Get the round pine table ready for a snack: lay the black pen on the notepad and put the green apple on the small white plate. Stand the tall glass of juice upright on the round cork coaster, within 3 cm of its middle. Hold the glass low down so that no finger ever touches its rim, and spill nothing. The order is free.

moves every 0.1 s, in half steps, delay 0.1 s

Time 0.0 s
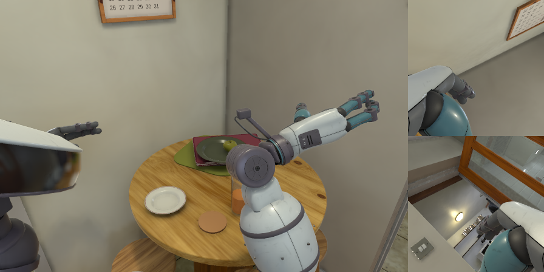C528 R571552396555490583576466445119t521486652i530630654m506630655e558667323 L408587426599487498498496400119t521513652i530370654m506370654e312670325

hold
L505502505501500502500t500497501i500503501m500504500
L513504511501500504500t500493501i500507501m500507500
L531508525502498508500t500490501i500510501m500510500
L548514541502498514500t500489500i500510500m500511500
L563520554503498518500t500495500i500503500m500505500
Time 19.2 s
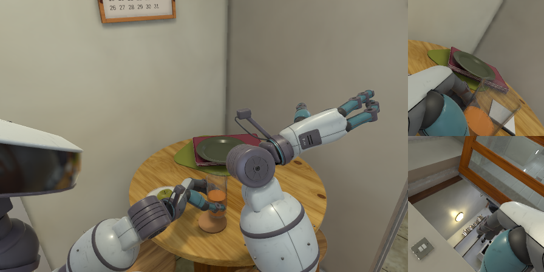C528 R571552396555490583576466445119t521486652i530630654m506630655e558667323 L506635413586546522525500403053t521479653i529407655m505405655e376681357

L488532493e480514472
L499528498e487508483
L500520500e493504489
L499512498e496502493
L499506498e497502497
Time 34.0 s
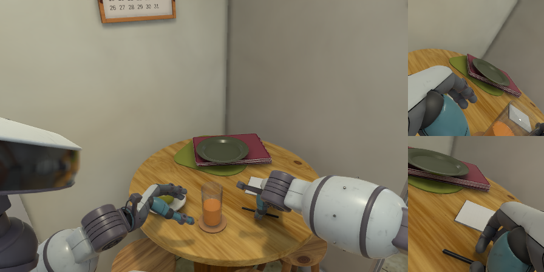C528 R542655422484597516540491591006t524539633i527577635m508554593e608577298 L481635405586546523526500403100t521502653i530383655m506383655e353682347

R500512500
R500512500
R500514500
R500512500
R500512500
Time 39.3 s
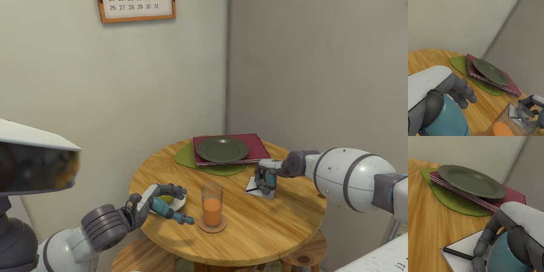C528 R548658453476597508479487597000t524546633i528568636m509555579e601574321 L481635405586546523526500403100t521502653i530383655m506383655e353682347

Rt500499500i500501500
R500500500i499500500
R500492500i500501500
R500478500
R501456498t500497500i500505500m500499503e505490486
R503438497t500499500i500503500m500500507e505488486
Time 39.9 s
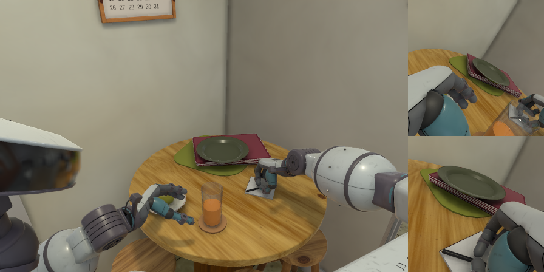C528 R549656453476597508479487597000t524545633i528569636m509555579e601574320 L481635405586546523526500403100t521502653i530383655m506383655e353682347

R508422498t500496500i499505500m500499510e506480482
R512416497t500498500i499501500m500499509e506480482
R512420497t500495500i499504500m500500507
R512430497t500493500i499506500m500500503
R510448497t500490501i499509499m500501502
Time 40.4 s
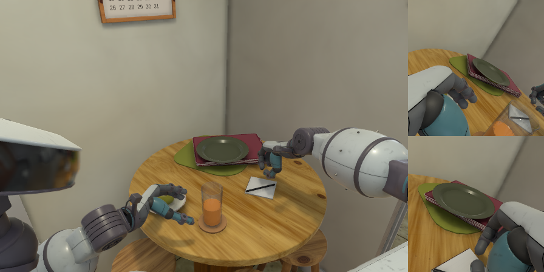C528 R551636453477597508479487597002t524541633i527574636m509553590e603569316 L481635405586546523526500403100t521502653i530383655m506383655e353682347

R505468497t500489501i499511499
R502486499t500489501i498511500
Rt499489503i498511502m500500501
Rt498489509i497511508
Rt496492511i497509511
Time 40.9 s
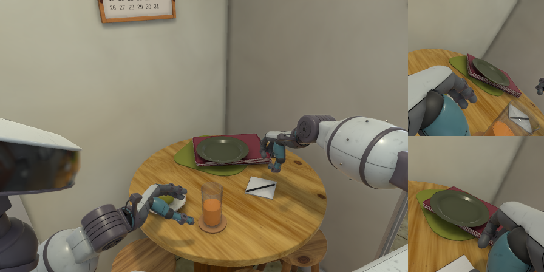C528 R552628452476597508479487597026t524526635i525590636m509554592e603567314 L481635405586546523526500403100t521502653i530383655m506383655e353682347

Rt499495507
Rt498499502
Rt499500500
Rt499499501
Rt502499501
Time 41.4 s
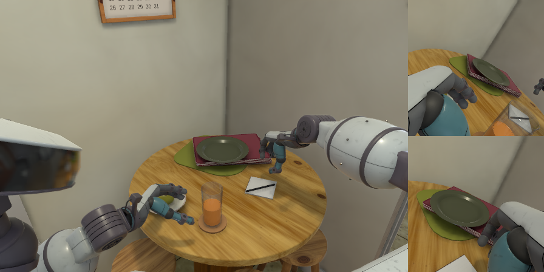C528 R552629452476597508479487597038t520518645i522599647m509554593e603567314 L481635405586546523526500403100t521502653i530383655m506383655e353682347

Rt502499500
hold
hold
hold
hold
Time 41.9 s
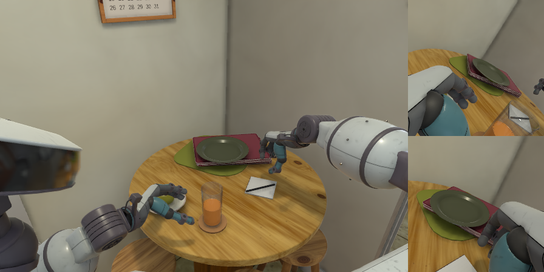C528 R552629452476597508479487597039t522517645i522599647m509554593e603567314 L481635405586546523526500403100t521502653i530383655m506383655e353682347

hold
hold
hold
hold
hold
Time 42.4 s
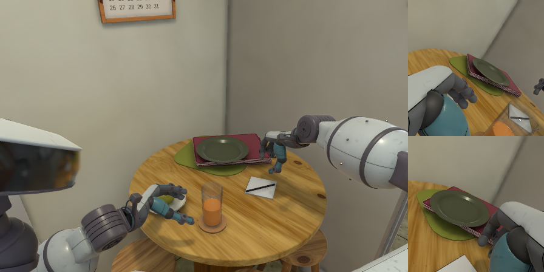C528 R552629452476597508479487597039t522517645i522599647m509554593e603567314 L481635405586546523526500403100t521502653i530383655m506383655e353682347

done
